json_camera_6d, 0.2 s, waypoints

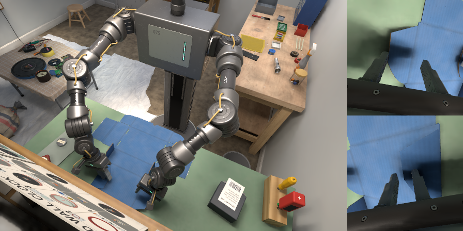R -309 283 891, 25 82 51, -89 -2 46, 26. L -124 342 834, -42 59 69, -82 -57 -1, 61. Base. Camera 922, 5 -61 -79
{"right": {"position": [-0.309, 0.283, 0.891], "rotation": [-0.388, 0.570, -0.724, -0.886, -0.015, 0.463], "gripper": 0.026}, "left": {"position": [-0.124, 0.342, 0.834], "rotation": [-0.380, 0.572, -0.727, -0.824, -0.566, -0.015], "gripper": 0.061}, "base": [0.000, 0.000, 0.000]}

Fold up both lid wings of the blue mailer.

{"right": {"position": [-0.307, 0.289, 0.896], "rotation": [-0.388, 0.571, -0.723, -0.883, -0.005, 0.470], "gripper": 0.026}, "left": {"position": [-0.142, 0.330, 0.827], "rotation": [-0.384, 0.570, -0.727, -0.764, -0.638, -0.096], "gripper": 0.060}, "base": [0.000, 0.000, 0.000]}
